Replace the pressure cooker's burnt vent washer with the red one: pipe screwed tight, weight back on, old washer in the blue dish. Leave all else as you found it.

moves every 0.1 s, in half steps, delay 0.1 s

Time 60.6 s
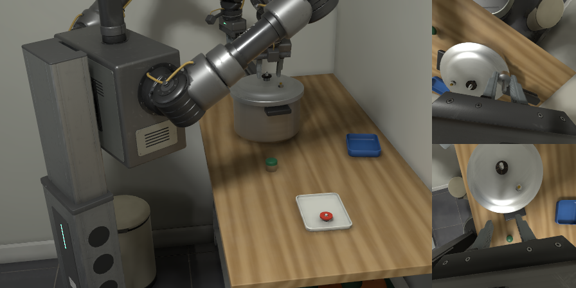C527 R534655672496594533599500511049e551575589 L505654716500600500462500593025e445572729

R500504606 L405500541499518502500
R503504605 L422500534499516502500
R504508594 L454500519
R504514576
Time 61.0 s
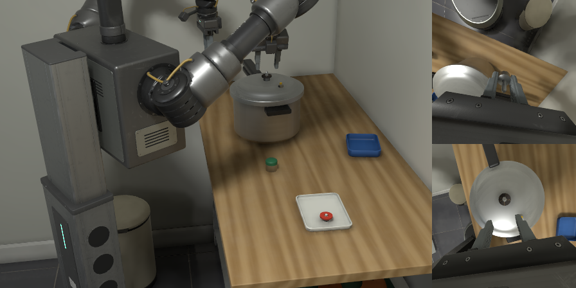C527 R534656694496594534599500511049e543578608 L486654724501600499475501597025e426572739

R503522547
R502530519
R501522503
hold
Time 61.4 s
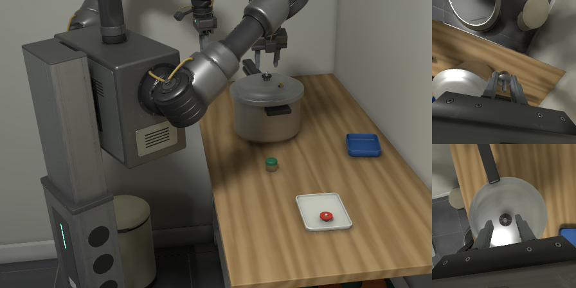C527 R535660704496594534599500511049e539583618 L484654725500600500476500597025e425572739

R500500500
hold
hold
R503518499500502500496
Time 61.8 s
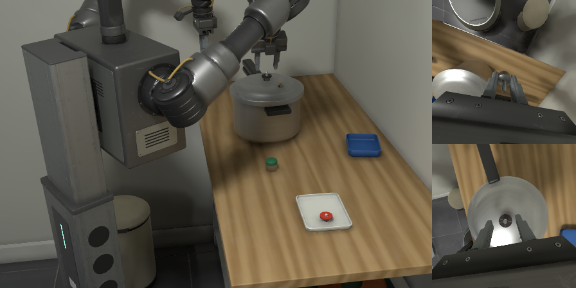C527 R535661704496594534599500511049e539583618 L484654725500600500476500597025e425572739

R503532499
R500536500
R500526500
R500516500
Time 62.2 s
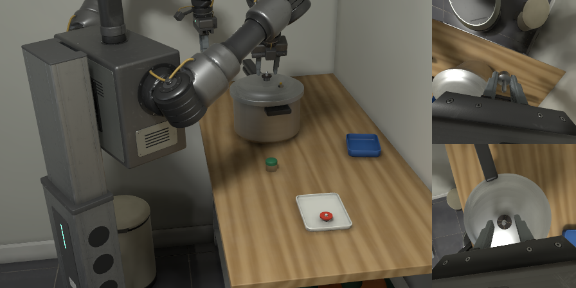C527 R535666704497594534599500510045e541586619 L484654725500600500476500597025e425572739

hold
R498500499
R498500499500498500496
hold
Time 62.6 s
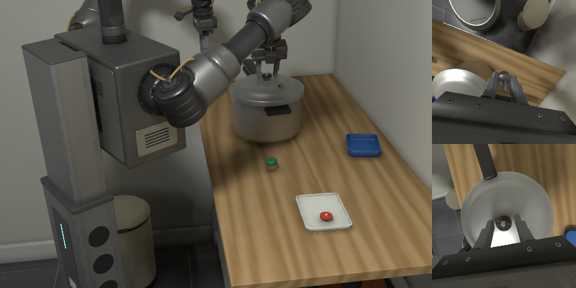C527 R535668704497594534599500510045e541587619 L484654725500600500476500597025e425572739

R500500500500500500496
R500500500500502500496
hold
R500498500500500500496
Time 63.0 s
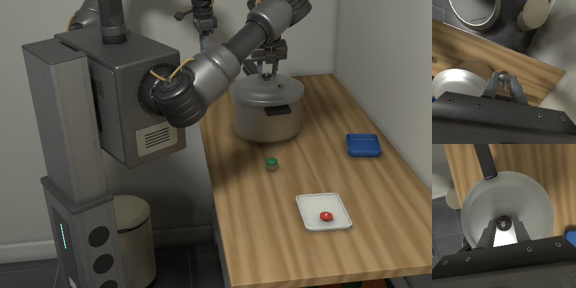C527 R535668705497594534599500510037e541588619 L484654725500600500476501597025e425572739

hold
R500500500500500500496
hold
hold
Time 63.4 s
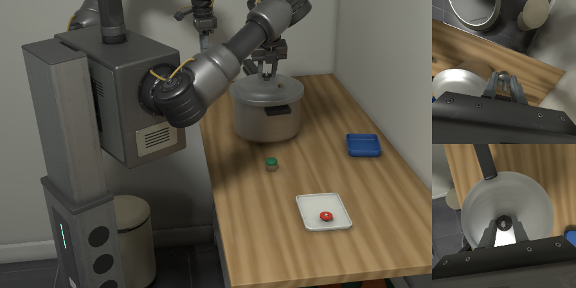C527 R535668705497594534599500510032e541588620 L484654725500600500476500597025e425572739

R500496500
R500486500
R500474500
R499464497
R499462497
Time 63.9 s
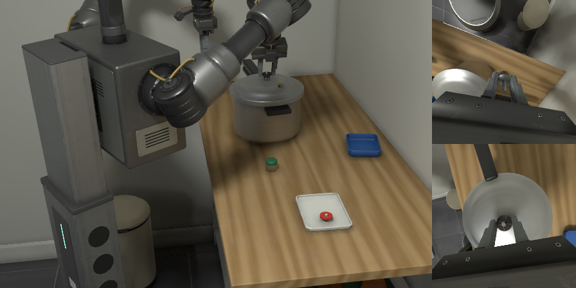C527 R535666705496594534599500510032e541586619 L484654725500600500476501597025e425572739

R501474498
hold
hold
hold
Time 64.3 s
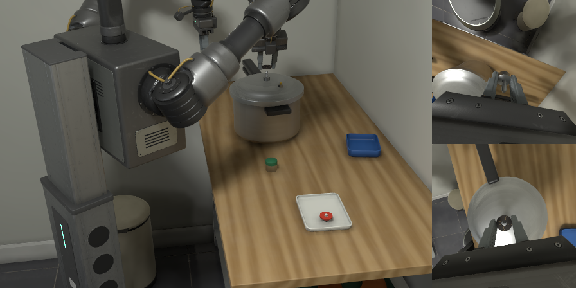C527 R535660704497594534599500510032e539583618 L484654725500600500476500597025e425572739

R531498484497506501500
R562492466495512502500
R588490450494516504500
R600494445494518504500
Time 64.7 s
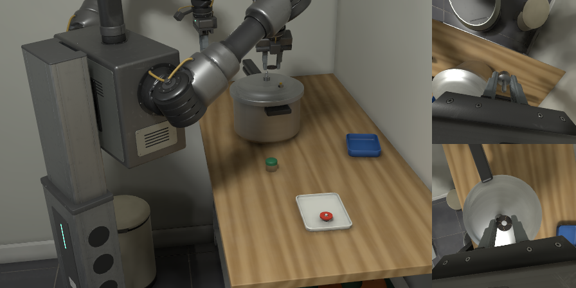C527 R541660702497595532600501506032e541583616 L484654725500600499476501597025e425572739

R602504444493520501500
R600516445493522501500
R597532446493522501500
R593544449493522501500
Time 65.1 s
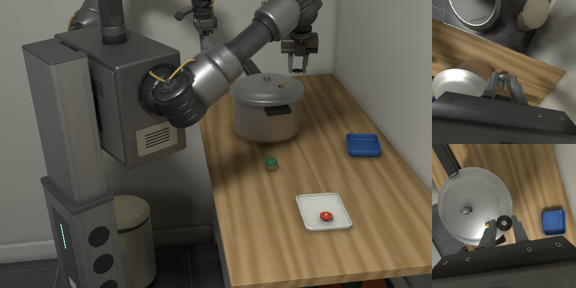C527 R561660691500596528600502493032e547584609 L484654725500600500476500597025e425572739

R590558451493522501500e522532493
R583568455493522501500
R580572458494520499500
R577574458494520499500
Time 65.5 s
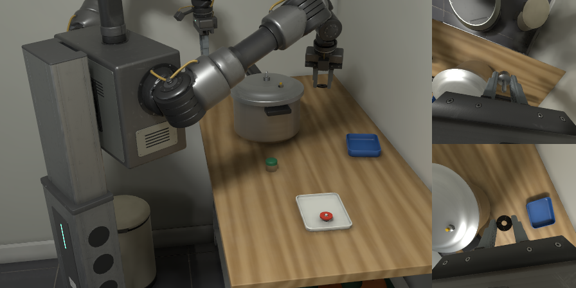C527 R579672681502597523597503477032e552591607 L484654725500600500476500597025e425572739

R575574457494520499500e524568501
R576576456494520499500
R578576457494520499500
R574574459496520498500e503576520
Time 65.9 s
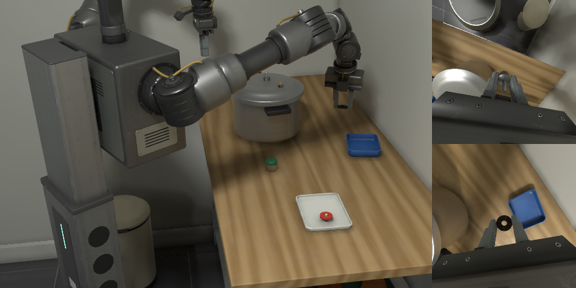C527 R595687672505598518593502464032e556604608 L484654725500600500476500597025e425571740

R559568467496516498500
R541560476496512498500
R522538488
hold
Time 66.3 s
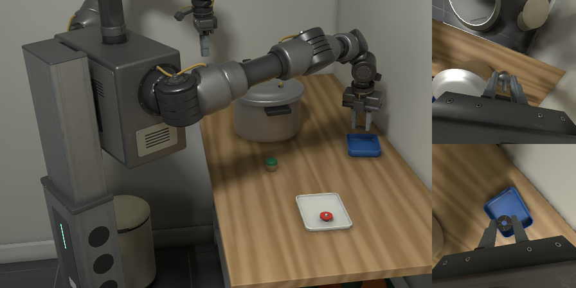C527 R607701665507599515589501453032e556618612 L484654725500600500476500597025e425572739

hold
hold
hold
R500520500
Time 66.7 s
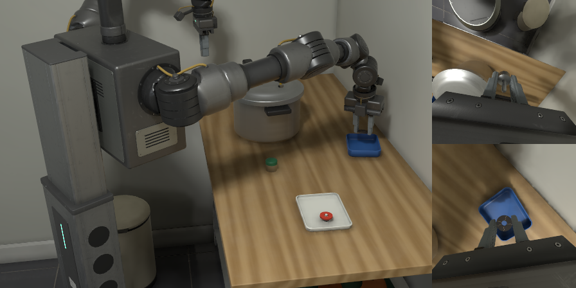C527 R608703665508599514588500453032e556620613 L484654725500600500476500597025e425572739

R500538500
R500546500
R502540501
R500536500
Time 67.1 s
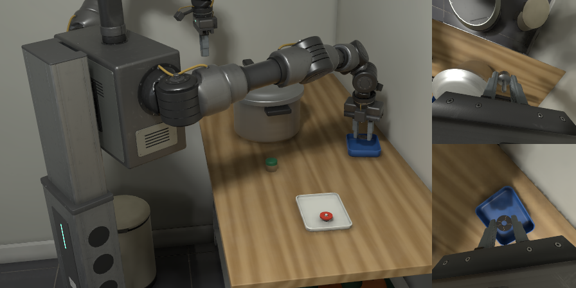C527 R608709665508599514588500453032e556624613 L484654725500600500476500597025e425572739

R497534501501500498515
R500520500
R500508500
hold
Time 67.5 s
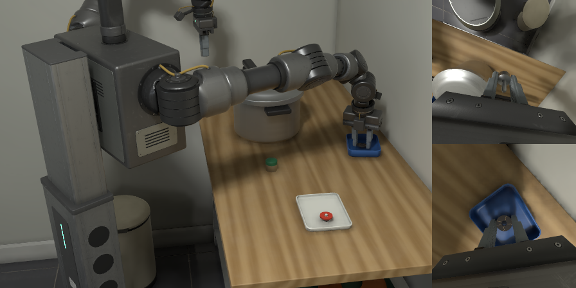C527 R608715665508599514588499453035e555629614 L484654725500600500476500597025e425572739

hold
hold
R500466500
R498434495
